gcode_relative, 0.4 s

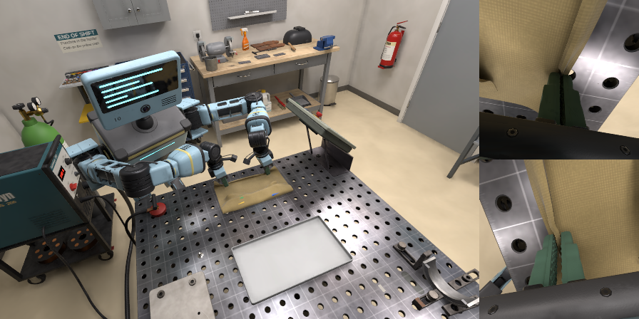R 399 177 15, 10 19 -98, 91 -41 2, 7. L 489 369 15, 10 18 -98, -91 41 -1, 2. Base. Camera 1079 -277 807, -60 49 -63, 68 73 -8

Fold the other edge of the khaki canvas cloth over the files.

T1 G91 G1 X1.4 Y-1.2 Z11.0 A0.2 B0.3 C-0.4 S6.5
T2 G91 G1 X2.3 Y-1.6 Z10.2 A0.0 B0.0 C0.0 S4.0
